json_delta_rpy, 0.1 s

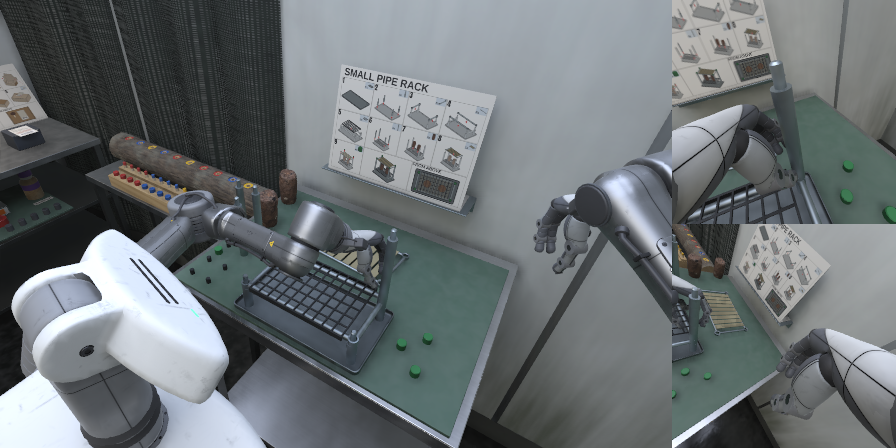R 607 -335 336, -1 0 -100, 88 47 -1, 35, tips 14 25 134, 26 77 136, 6 76 135, -11 43 71. L 581 -46 148, 5 -41 -91, -100 0 -5, 33, tips 14 -26 134, 26 -76 136, 6 -75 135, -11 -43 71. Base. Camera -1 -262 745, 69 40 -60, 52 -85 4

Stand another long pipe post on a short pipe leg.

{"right": {"position": {"x": 0.1, "y": 0.4, "z": 0.1}}, "left": {"position": {"x": 0.0, "y": 13.0, "z": 7.0}}}
